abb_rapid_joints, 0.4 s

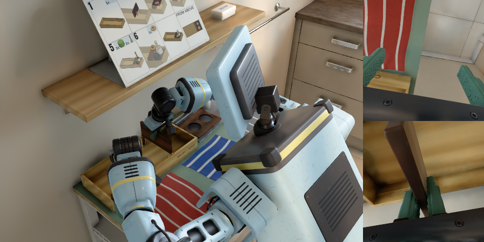R joints 137 -5 -83 68 79 -93 73, 591 94 112, 32 1 -95, 0 100 1, 12. L joints 60 116 3 125 126 -97 33, 328 407 194, 0 0 -100, 0 100 0, 110. Torso joints 243. Base. Camera -299 819 1052, 57 -56 -61, -72 -69 -4
T_ROB_R: MoveAbsJ [136.5,-5.3,-83.3,68.2,79.0,-93.1,72.5], vmax, fine, tool0;
T_ROB_R: g_MoveTo 11.6;
T_ROB_L: MoveAbsJ [60.3,115.7,2.9,125.5,125.7,-97.4,33.1], vmax, fine, tool0;
T_ROB_L: g_MoveTo 110.0;
Set_torso [243.2];
Set_base [0.0,0.0,0.0];

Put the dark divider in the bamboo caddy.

T_ROB_R: MoveAbsJ [136.1,-5.4,-83.5,68.1,78.6,-92.7,72.5], vmax, fine, tool0;
T_ROB_R: g_MoveTo 5.9;
